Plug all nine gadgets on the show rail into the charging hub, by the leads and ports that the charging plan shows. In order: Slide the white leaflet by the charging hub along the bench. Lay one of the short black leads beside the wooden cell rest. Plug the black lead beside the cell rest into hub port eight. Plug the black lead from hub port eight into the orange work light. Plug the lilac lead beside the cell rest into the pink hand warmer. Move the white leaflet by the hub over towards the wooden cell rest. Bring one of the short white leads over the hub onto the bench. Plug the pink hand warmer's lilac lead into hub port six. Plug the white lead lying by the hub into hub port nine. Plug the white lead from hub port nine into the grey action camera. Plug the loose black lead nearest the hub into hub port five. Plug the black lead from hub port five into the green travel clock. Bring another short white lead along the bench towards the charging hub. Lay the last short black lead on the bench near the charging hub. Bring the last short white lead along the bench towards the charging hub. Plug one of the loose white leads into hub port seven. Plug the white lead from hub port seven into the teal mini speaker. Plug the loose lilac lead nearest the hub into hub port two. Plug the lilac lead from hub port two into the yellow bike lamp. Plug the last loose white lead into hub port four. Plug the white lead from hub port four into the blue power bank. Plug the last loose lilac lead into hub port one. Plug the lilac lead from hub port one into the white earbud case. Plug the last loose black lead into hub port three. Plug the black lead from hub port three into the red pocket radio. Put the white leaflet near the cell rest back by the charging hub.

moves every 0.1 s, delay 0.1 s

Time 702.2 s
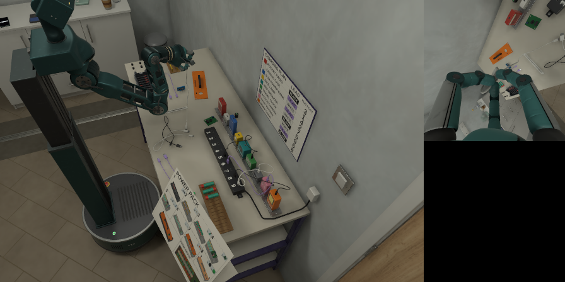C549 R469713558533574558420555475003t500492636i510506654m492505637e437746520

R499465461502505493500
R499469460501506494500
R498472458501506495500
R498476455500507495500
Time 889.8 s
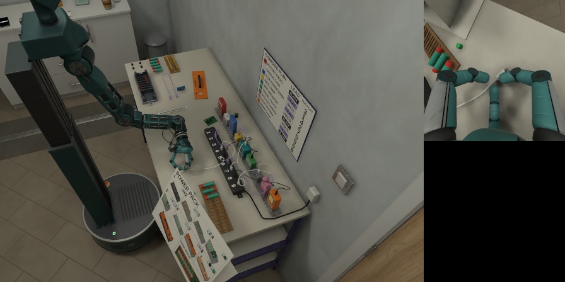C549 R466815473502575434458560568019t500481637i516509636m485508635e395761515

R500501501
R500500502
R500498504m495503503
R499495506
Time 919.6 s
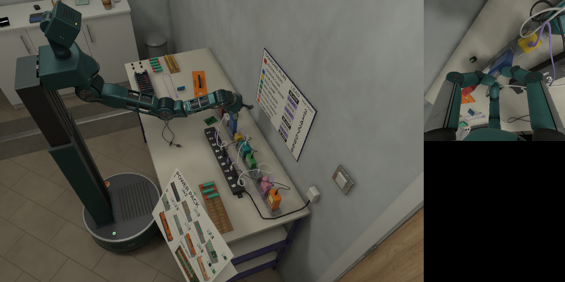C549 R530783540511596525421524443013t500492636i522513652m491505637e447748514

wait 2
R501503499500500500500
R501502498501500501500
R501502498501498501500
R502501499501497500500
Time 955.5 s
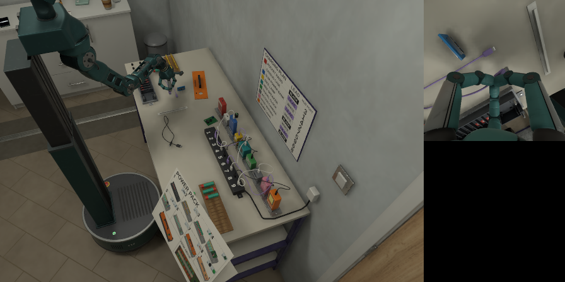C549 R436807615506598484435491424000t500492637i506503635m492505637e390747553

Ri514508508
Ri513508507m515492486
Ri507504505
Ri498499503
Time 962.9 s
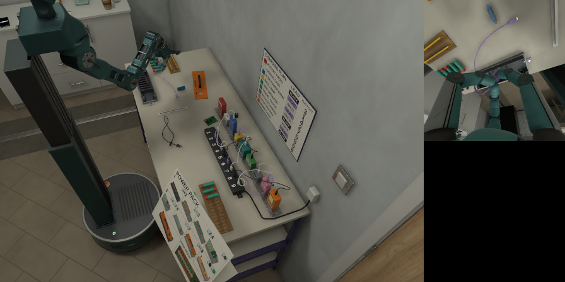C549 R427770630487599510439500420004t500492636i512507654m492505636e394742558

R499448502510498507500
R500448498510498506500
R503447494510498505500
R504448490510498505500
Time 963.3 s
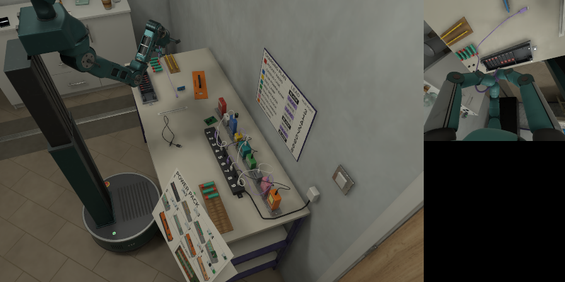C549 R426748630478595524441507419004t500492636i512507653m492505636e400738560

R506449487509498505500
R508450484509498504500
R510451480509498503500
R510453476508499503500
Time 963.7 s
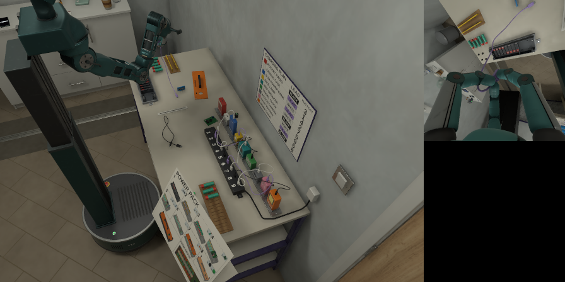C549 R429726625472589536443515419004t500492636i512507653m492505636e408732561

R511455473508499502500
R512458470508499501500
R512461467507500501500
R512463464506500501500
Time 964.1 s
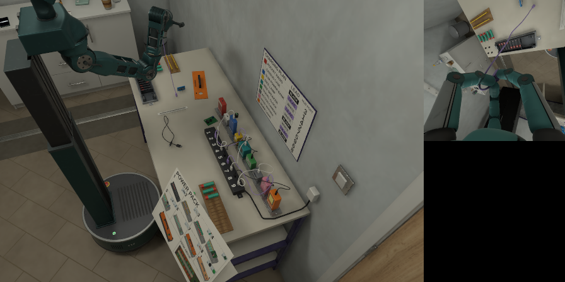C549 R433708613470584546443524421004t500492636i512507653m492505636e420726558

R513466461505500500500
R514470458505501500500
R513474456504502500500
R513477454504502499500
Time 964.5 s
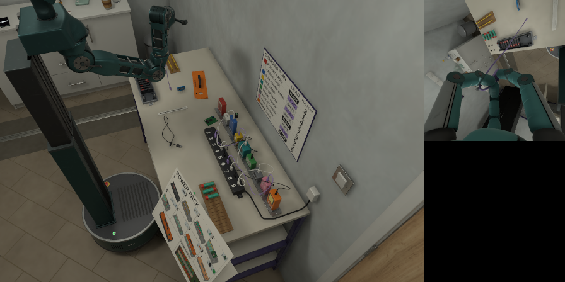C549 R439694597471580553442530424004t500492636i512507653m492505636e432719548

R513480452503502499500
R512484451502503499500
R512487450501504499500
R512490448500505499500
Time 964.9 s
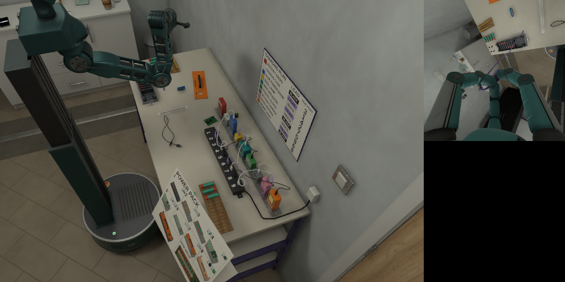C549 R444686577476578558439534428004t500492636i512507653m492505636e442714532

R512493447500505499500
R511495447500506499500
R511496447499506499500
R510497446499507499500
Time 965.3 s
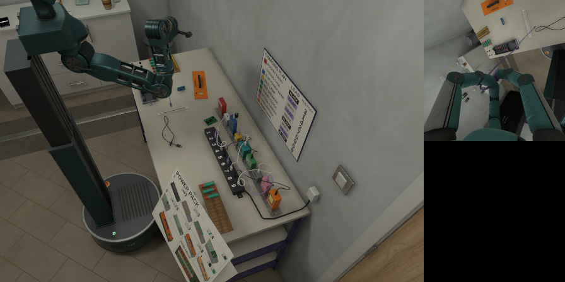C549 R449683555482578560434536434004t500492636i512507653m492505636e446711511

R510499446499507499500
R510500447499508500500
R510500446498508500500
R509500446498508499500
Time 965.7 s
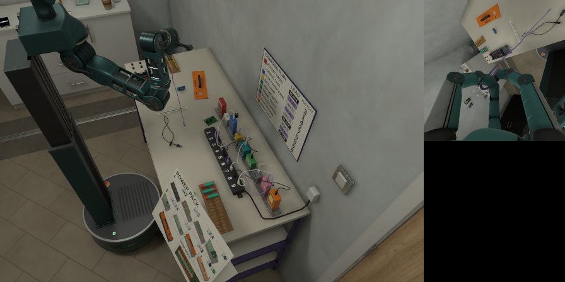C549 R453683532489579561428536441004t500492636i512507653m492505636e443710491

R509501446499509499500
R509502446499510499500
R508502446499510499500
R508501447499509499500
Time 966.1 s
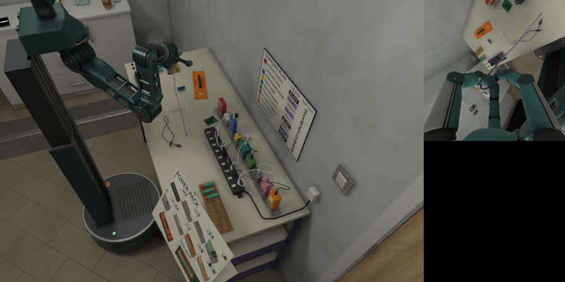C549 R457683509499580560421536451004t500492636i512507653m492505636e436709473

R507502450499509499500
R507504454499510499500
R506506459499510499500
R506510465499510500500
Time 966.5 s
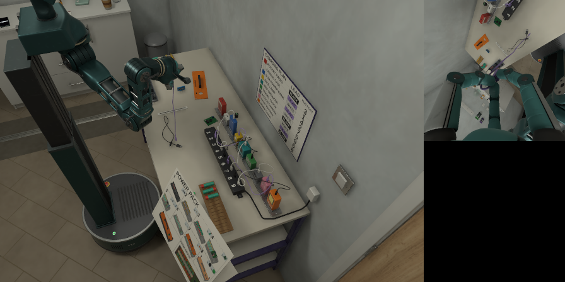C549 R460685489508580559415537462004t500492636i512507653m492505636e428708461

R506514470499510501500
R505519477499510502500
R505522484499510503500
R505526493499510504500
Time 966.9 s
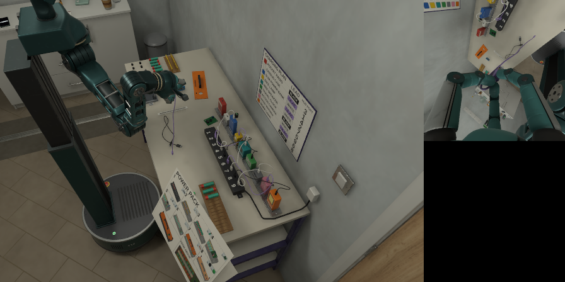C549 R463691477514581557410535474004t500492636i512507653m492505636e422711457

R504529500499510504500
R504532508499510505500
R504535515499510506500
R504538522500510507500
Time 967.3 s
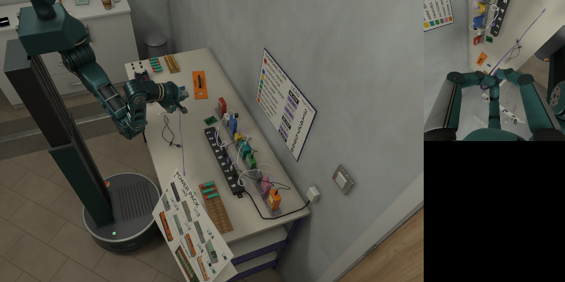C549 R465704477517582554405528487004t500492636i512507653m492505636e420720461

R503536523500509506500
R501522515
R500507505499502501500
hold
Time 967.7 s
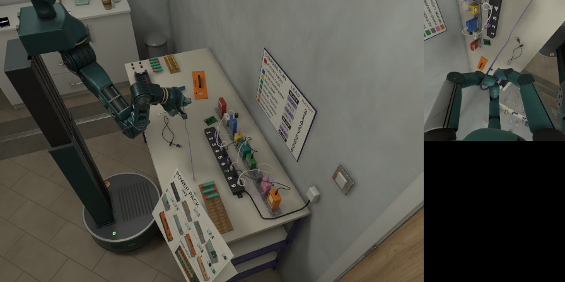C549 R466716485517584552402522497004t500492636i512507653m492505636e418731471

hold
hold
hold
hold
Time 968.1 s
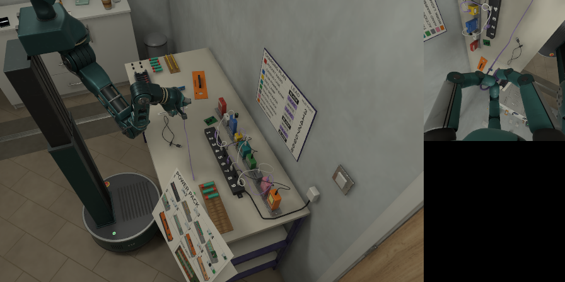C549 R466716484517584552402521497004t500492636i512507653m492505636e418731471

R502518514500504503500
R505536528500509507500
R507544537500512508500
R508541538499512507500
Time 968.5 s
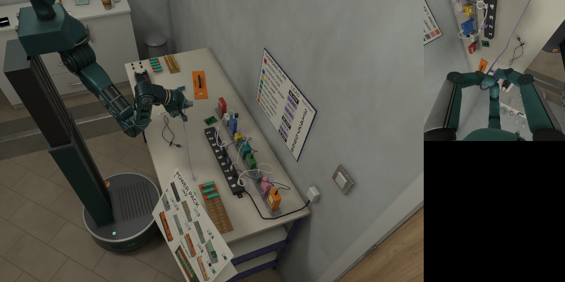C549 R467725491516585551401515505004t500492636i512507653m492505636e417736478

R510541538499512506500
R513540537499512506500
R516538535498512505500
R518537534497513504500
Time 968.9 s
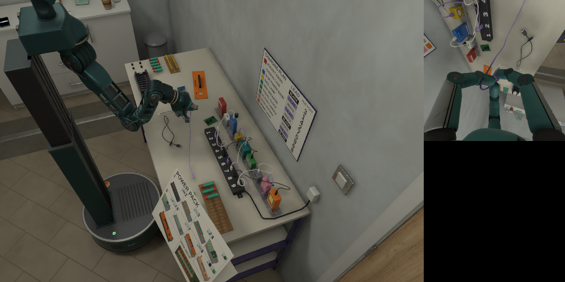C549 R472742507516587547403506522004t500492636i512507653m492505636e411747495

R521537533496513503500
R524538532495513502500
R525538529494514501500
R526539526494514500500
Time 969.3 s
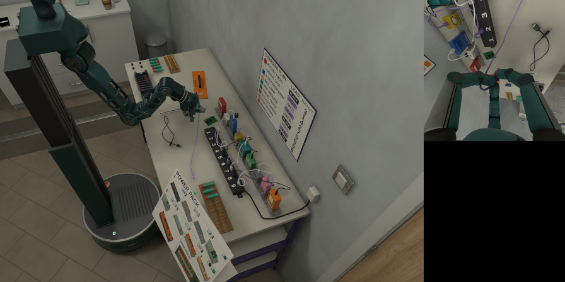C549 R481758520519590538408503539004t500492636i512507653m492505636e406751508

R526540523493513499500
R525540520492513499500
R523538517491512498500
R522535515492511497500
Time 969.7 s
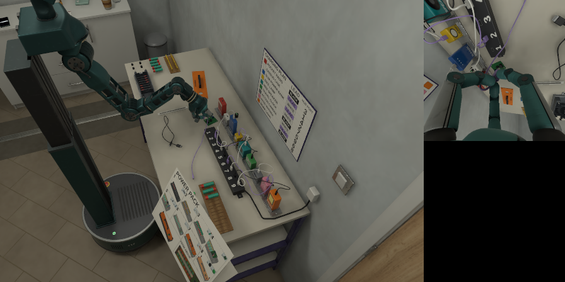C549 R492775529525594524417508555004t500492636i512507653m492505636e404752516

R519532512493510497500
R516529509493509498500
R513526507494507498500
R509523505494506498500
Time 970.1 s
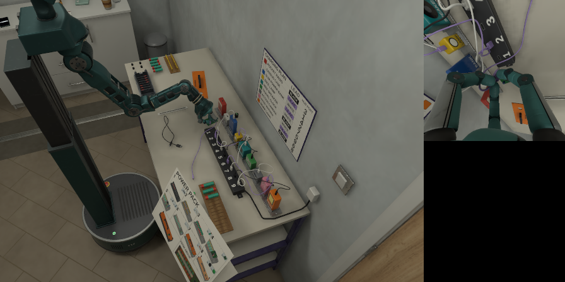C549 R499788533530595510425517564004t500492636i512507653m492505636e406751522

R506520503495505499500
R503517502496504499500
R501513501
R500509500498501499500
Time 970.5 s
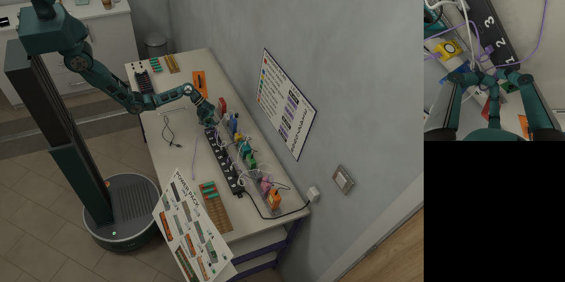C549 R502796534532595502430522567004t500492636i512507653m492505636e408750525

R500504500
hold
hold
hold
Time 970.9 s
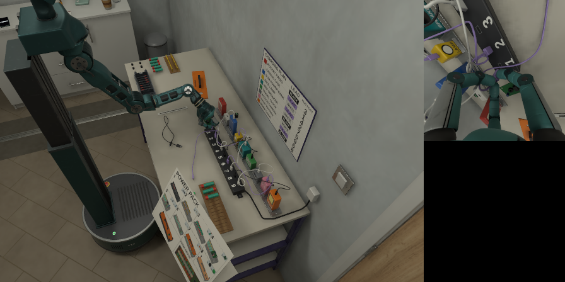C549 R502798535533595501430524567004t500492636i512507653m492505636e408750525

hold
hold
hold
hold
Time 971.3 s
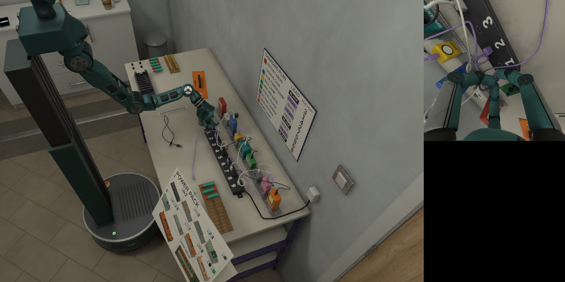C549 R502798534533595501430524567004t500492636i512507653m492505636e408750525

hold
hold
hold
hold
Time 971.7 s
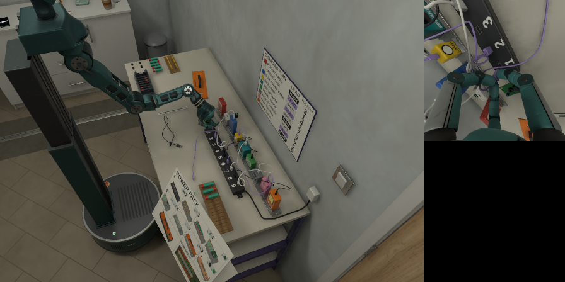C549 R502798534533595501430524567004t500492636i512507653m492505636e408750525

hold
hold
hold
hold
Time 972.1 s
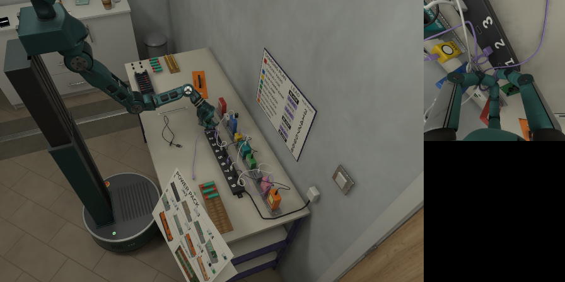C549 R502798534533595501430524567004t500493636i512507653m492505637e408750525

hold
hold
hold
hold
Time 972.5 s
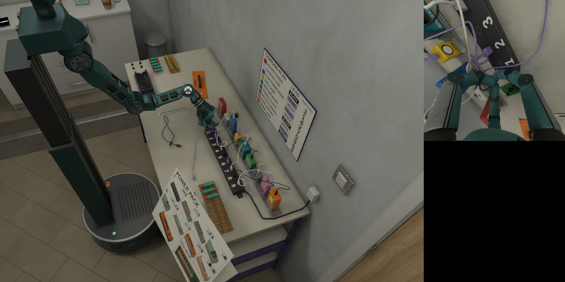C549 R502798534533595501430524567004t500493636i512507653m492505637e408750525

hold
hold
hold
hold
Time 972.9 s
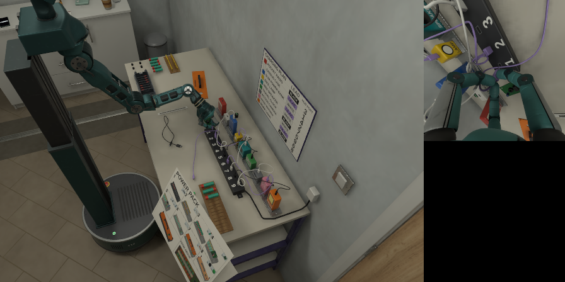C549 R502798534533595501430524567004t500493636i512507653m491505637e408750525

hold
hold
hold
hold
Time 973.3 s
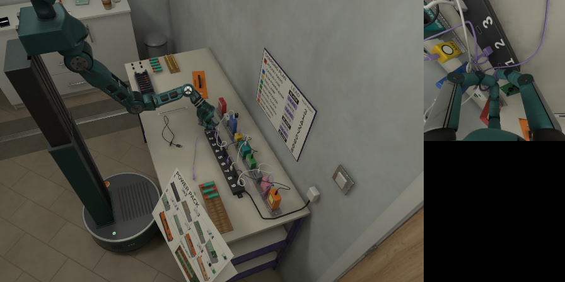C549 R502798534533595501430524567004t500493636i511507653m491505637e408750525

hold
hold
hold
hold
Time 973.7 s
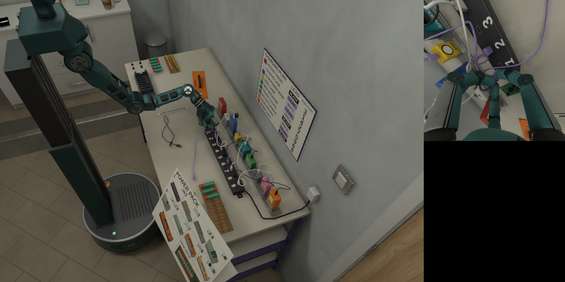C549 R502798534533595501430524567004t500493636i511507653m491505637e408750525

hold
hold
hold
hold
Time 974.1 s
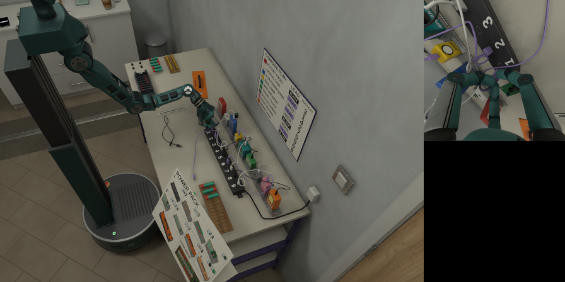C549 R502798534533595501430524567004t500493636i511507653m491505637e408750525

hold
hold
hold
hold
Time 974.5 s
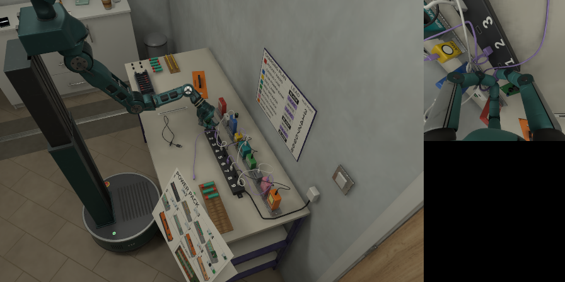C549 R502798534533595501430524567004t500493636i511507653m491505637e408750525

hold
hold
hold
hold
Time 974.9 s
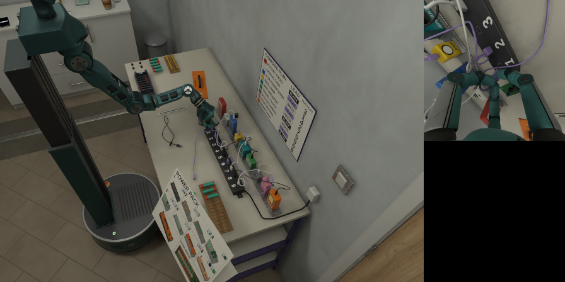C549 R502798534533595501430524567004t500493636i511507653m491505637e408750525

hold
hold
hold
hold
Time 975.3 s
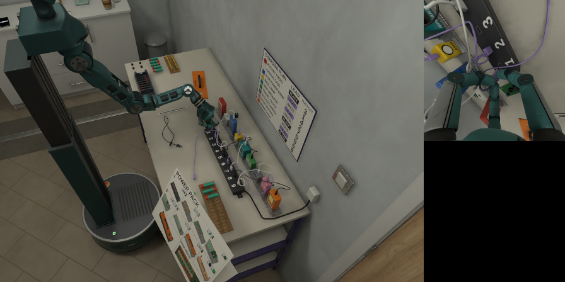C549 R502798534533595501430524567004t500493636i511507653m491505637e408750525

hold
hold
hold
hold
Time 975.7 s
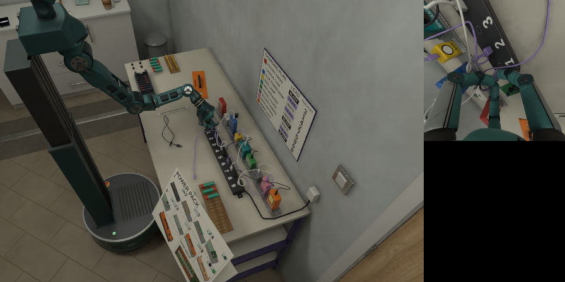C549 R502798534533595501430524567004t500493636i511507653m491505637e408750525

hold
hold
hold
hold
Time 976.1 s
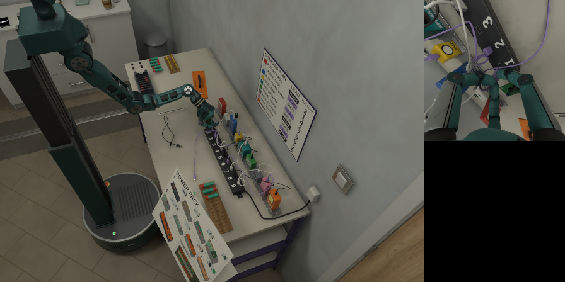C549 R502798534533595501430524567004t500493636i511507653m491505637e408750525

hold
hold
hold
hold
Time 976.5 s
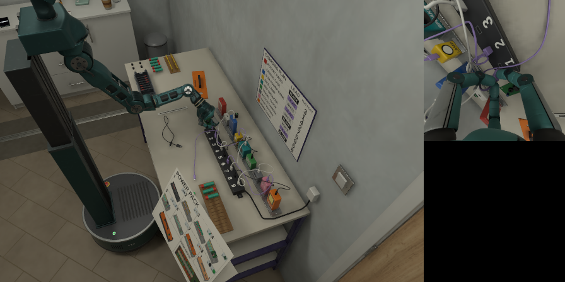C549 R502798534533595501430524567004t500493636i511507653m491505637e408750525

hold
hold
hold
hold
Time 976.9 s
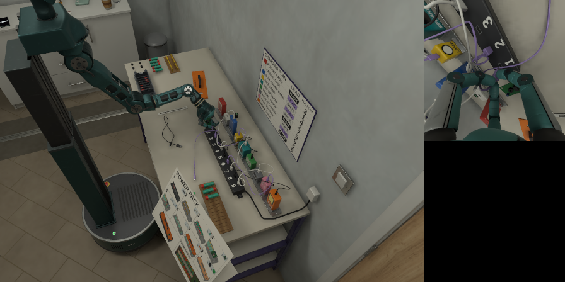C549 R502798534533595501430524567004t500493636i511507653m491505637e408750525

hold
hold
hold
hold
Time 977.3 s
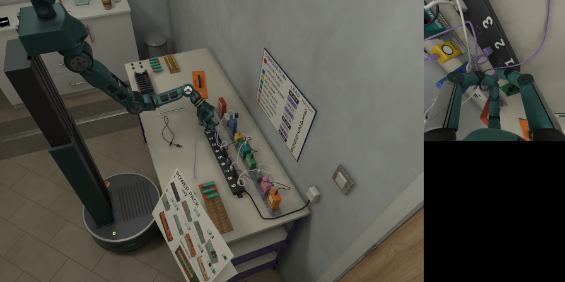C549 R502798534533595501430524567004t500493636i511507653m491505637e408750525

hold
hold
hold
hold
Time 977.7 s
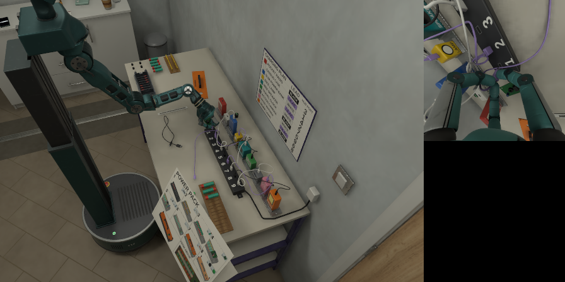C549 R502798534533595501430524567004t500493636i511507653m491505637e408750525

Ri502501500
hold
Ri503502500
Ri501501500
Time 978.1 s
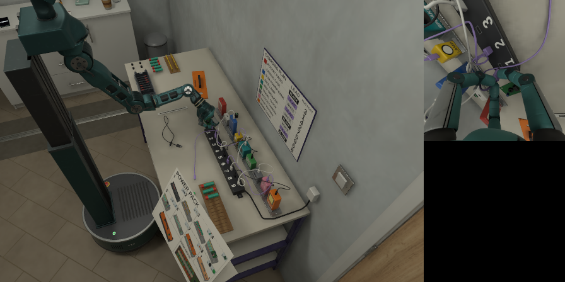C549 R502798534533595501430524567005t500493636i513508653m491505637e408750525

Ri500500499
Ri498499500
hold
hold
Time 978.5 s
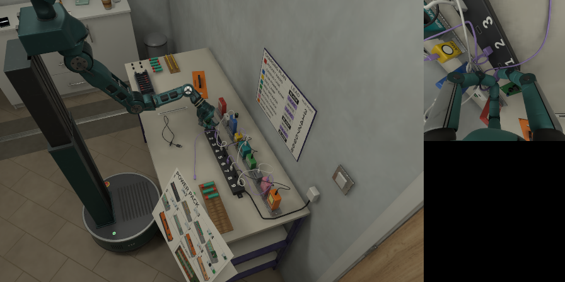C549 R502798534533595501430524567005t500493636i514508652m491505637e408750525

R499501504500501499500
R498502508
R497503510500501498500
R497503510500500498500
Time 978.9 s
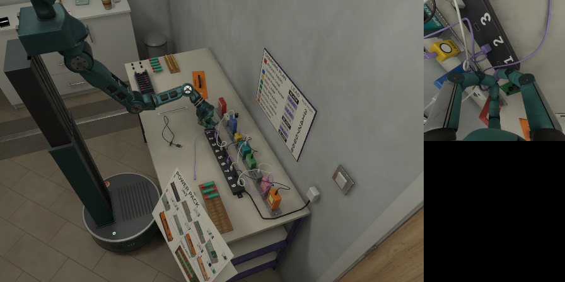C549 R501798536534594500431524568005t500493636i513508653m491505637e407750526

R496503509500500498500
R497502508500500498500
R498501505
hold
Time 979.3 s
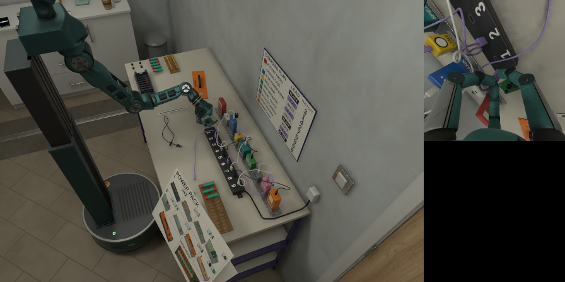C549 R500799540537593500432527568005t500493636i513508653m491505637e406750527

hold
R501502499
R501504499
R501504498
R501503498
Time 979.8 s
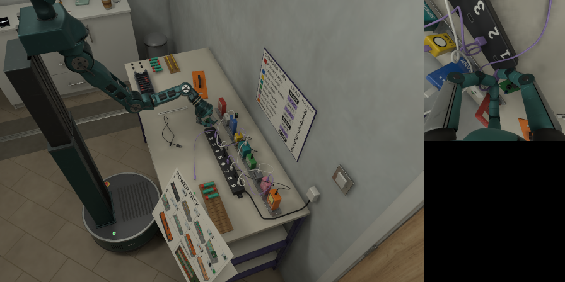C549 R500800540537593500432527568005t500493636i513508653m491505637e406750527

R500502499
hold
hold
hold
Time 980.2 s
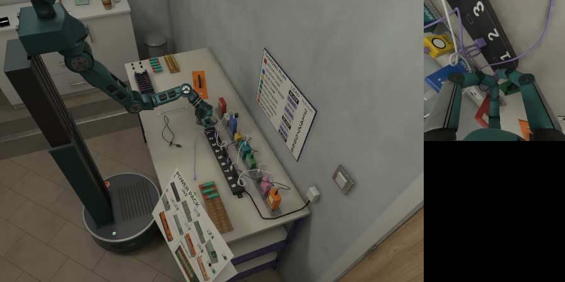C549 R500801540537593500432527568005t500493636i513508653m491505637e406750527

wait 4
R501500498
R502501495
R503501493
R504501492
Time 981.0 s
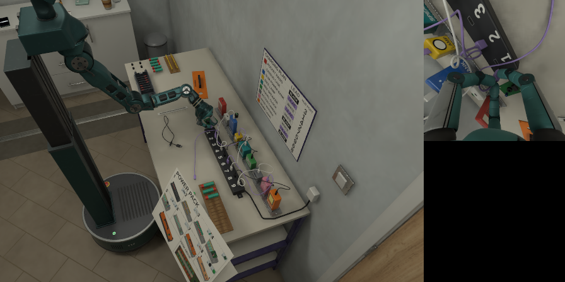C549 R501802538537593500432527568005t500493636i513508653m491505637e406750527

R504500491
R503500491
R502500492
R502500493
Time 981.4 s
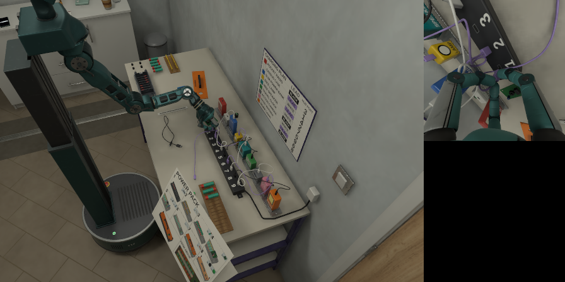C549 R502802535537593500432527568005t500493636i513508653m491505637e406750525

hold
R500500500
R500500502
R500501501
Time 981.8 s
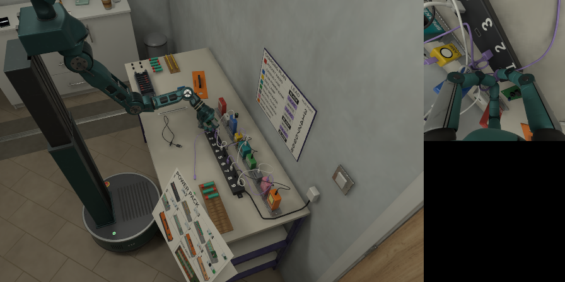C549 R502802534537593500432527568005t500493636i513508653m491505637e407750525

R500502500
R500504500
R500506500
R499508500
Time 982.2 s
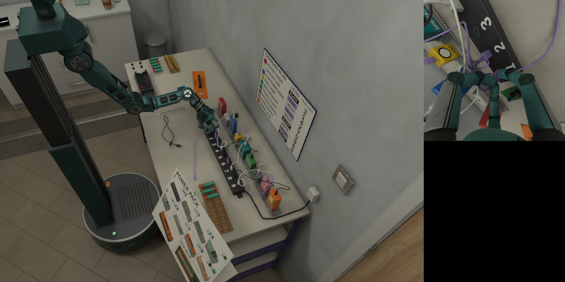C549 R503803534537593500432527568005t500493636i513508653m491505636e407750525

R498511499
R498514499i498499499
R498515499i497498499
R497516499i496498498
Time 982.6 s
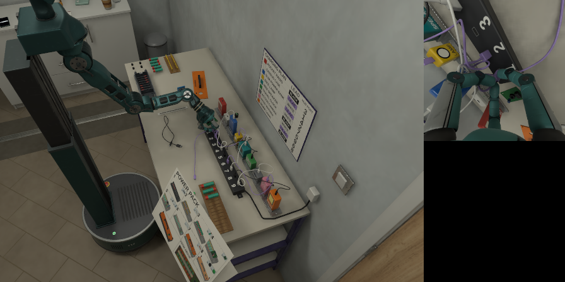C549 R503804534538593500432528568005t500493635i513507653m491505636e407750525

R498514499
Ri496498498
hold
hold
